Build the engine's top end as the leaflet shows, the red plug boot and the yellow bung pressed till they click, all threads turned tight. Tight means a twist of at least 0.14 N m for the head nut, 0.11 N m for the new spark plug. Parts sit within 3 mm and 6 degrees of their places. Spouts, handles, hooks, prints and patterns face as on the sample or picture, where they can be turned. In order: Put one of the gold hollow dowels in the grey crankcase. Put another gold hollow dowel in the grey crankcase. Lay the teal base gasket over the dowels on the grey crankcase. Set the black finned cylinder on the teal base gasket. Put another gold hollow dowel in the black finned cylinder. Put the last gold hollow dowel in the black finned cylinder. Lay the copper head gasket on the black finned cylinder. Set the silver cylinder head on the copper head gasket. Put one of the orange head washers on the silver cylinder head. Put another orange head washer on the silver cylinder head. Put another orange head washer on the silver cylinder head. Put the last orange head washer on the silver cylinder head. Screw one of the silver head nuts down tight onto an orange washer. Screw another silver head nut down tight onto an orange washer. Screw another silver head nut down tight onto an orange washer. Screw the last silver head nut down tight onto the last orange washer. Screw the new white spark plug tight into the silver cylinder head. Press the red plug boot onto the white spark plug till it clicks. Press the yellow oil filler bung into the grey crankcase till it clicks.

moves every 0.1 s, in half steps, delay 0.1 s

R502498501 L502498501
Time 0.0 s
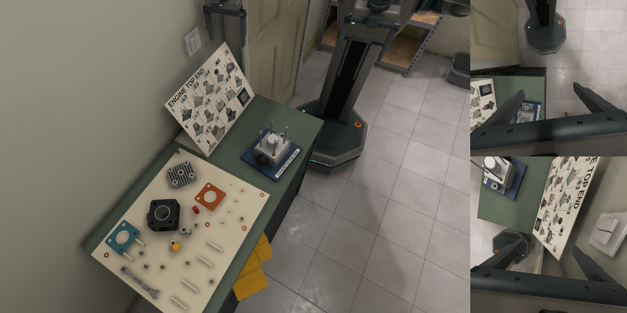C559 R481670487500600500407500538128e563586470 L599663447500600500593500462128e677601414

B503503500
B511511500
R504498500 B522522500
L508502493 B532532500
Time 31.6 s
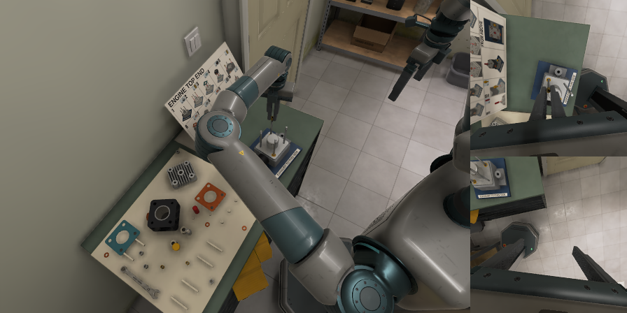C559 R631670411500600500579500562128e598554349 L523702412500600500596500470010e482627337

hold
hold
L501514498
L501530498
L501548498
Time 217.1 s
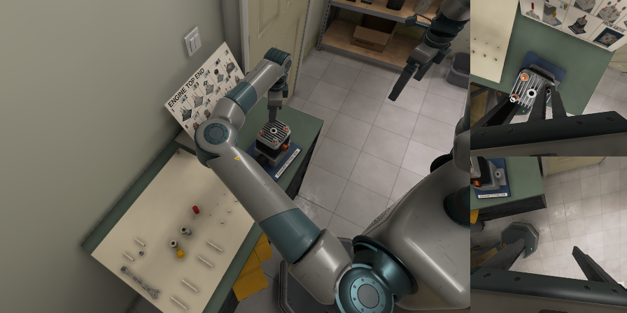C559 R631670411500600500579500562128e598553349 L523703411500600500509500600012e480634338

L502500496500620500500
L502500496500628500500
L502500496500630500500
L502500496500630500500
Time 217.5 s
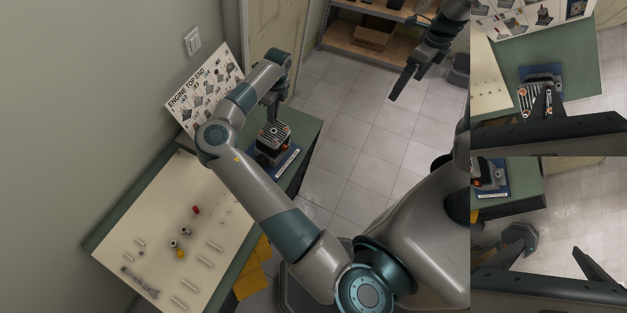C559 R631670411500600500579500562128e598553349 L523703412500600500568500574012e480636338

L502500496500630500500
L502500496500630500500
L500500496500630500500
L500500496500630500500
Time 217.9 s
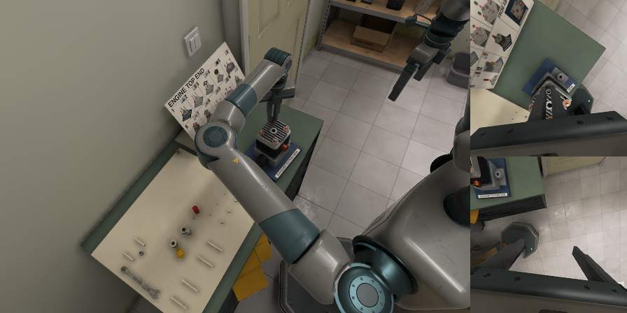C559 R631670411500600500579500562128e598553349 L523703412500600500600500504012e480638338

L500500496500628500500
L500500496500628500500
L500500496500630500500
L500500496500630500500
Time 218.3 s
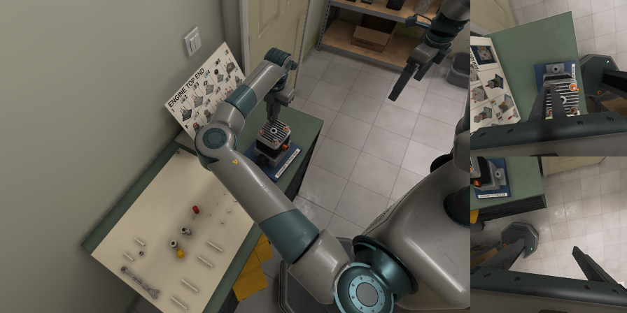C559 R631670411500600500579500562128e598553349 L523703412500600500573500432012e480639338

L500500496500630500500
L500500496500630500500
L500500496500630500500
L500500496500630500500
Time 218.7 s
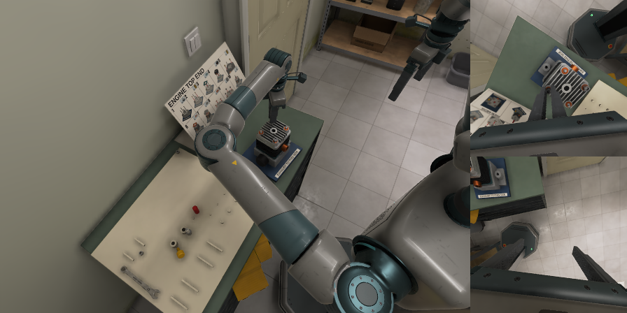C559 R631670411500600500579500562128e598553349 L523703411500600500504500400012e479641338

L500500496500628500500
L500500496500628500500
L500500496500630500500
L500498496500630500500
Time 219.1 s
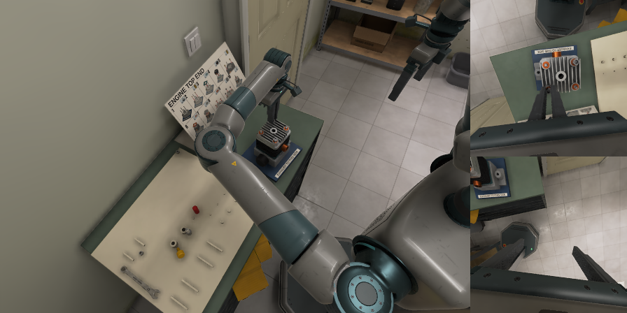C559 R631670411500600500579500562128e598553349 L523703411500600500425500434012e479642338

L499498497500630500500
L499498497500626500500
L499498497500614500500
L499498497502594501500
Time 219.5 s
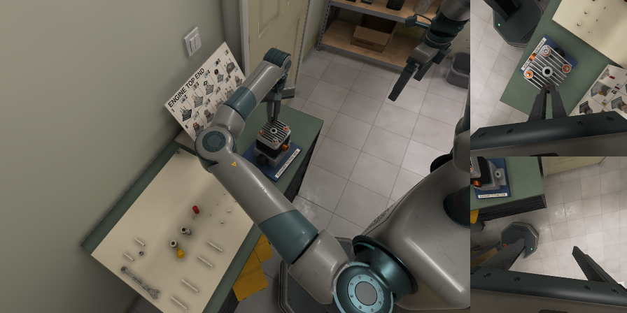C559 R631670411500600500579500562128e598553349 L523703411500600500400500496012e479643338

L499498497500560500500
L499498497500530500500
hold
hold
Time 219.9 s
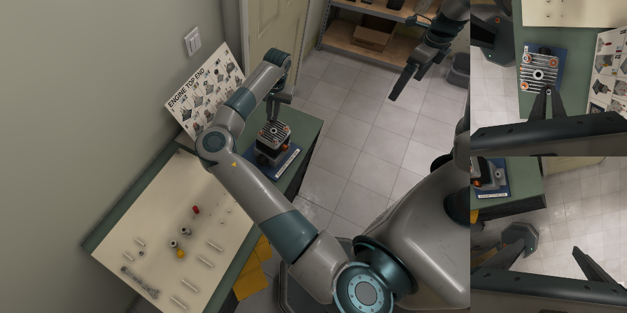C559 R631670411500600500579500562128e598553349 L523703411500600500408500539012e480643338

hold
L499498497500484500510
L501498498500464500509
L502498496500428500500
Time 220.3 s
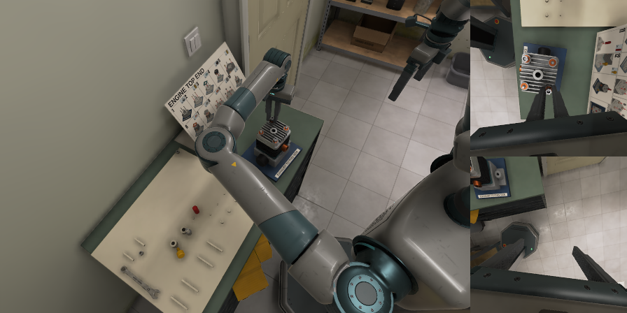C559 R631670411500600500579500562128e598553349 L522703411500600500406500535022e479643338

L502498496502396501500
L502498496502376501500
L501498498500368500500e502492501
L501498498500368500500
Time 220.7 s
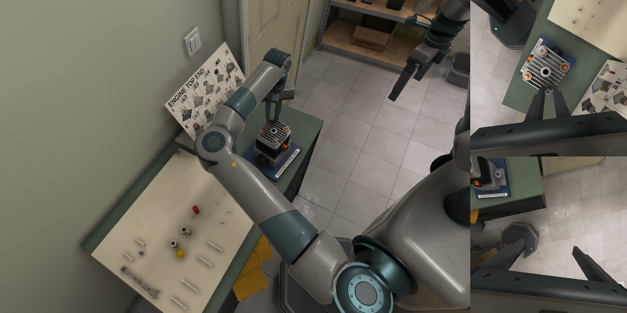C559 R631670411500600500579500562128e598553349 L523703411500600500403500475021e479642338

L501498498500368500500
L501500498500368500500
L502498496500368500500
L500498496500366500500
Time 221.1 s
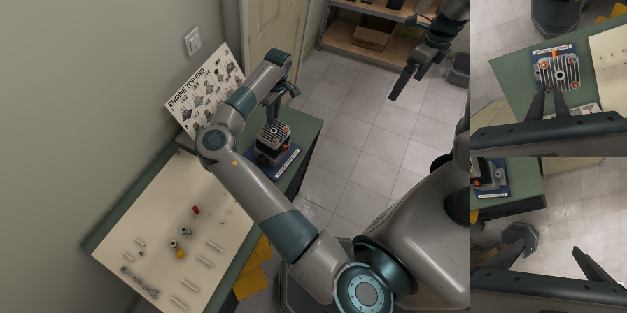C559 R631670411500600500579500562128e598553349 L523703411500600500442500418021e480641338

L500498496500366500500
L501498498500366500500
L501498498500368500500
L501498498502368501500
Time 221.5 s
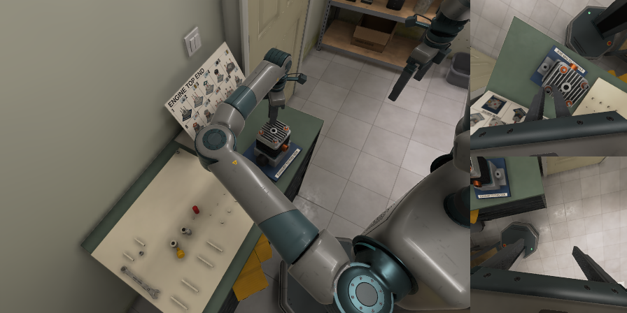C559 R631670411500600500579500562128e598553349 L523703411500600499529500404021e480640338

L499498497502368501500
L499498497502368501500
L501498498501368498500
L501498498501368498500e502490501
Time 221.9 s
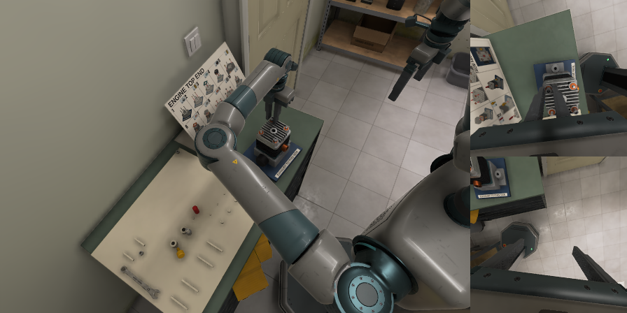C559 R631670411500600500579500562128e598553349 L523704411500600500584500446021e480639338

L501498498500366500500
L502498496500366500500
L502498496500366500500
L501496498500368500500
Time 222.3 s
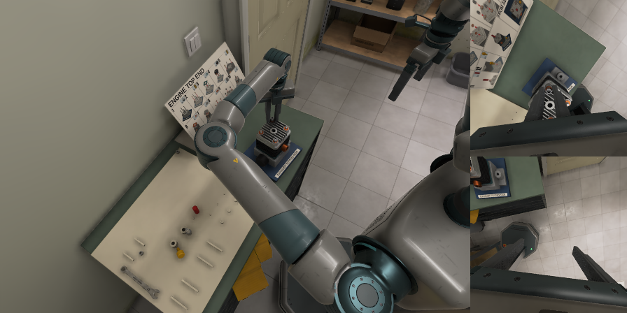C559 R631670411500600500579500562128e598553349 L523704411500600500597500523021e480637338

L499496497500368500500
L499498497500368500500
L500500496500370500500
L502498496500382500500
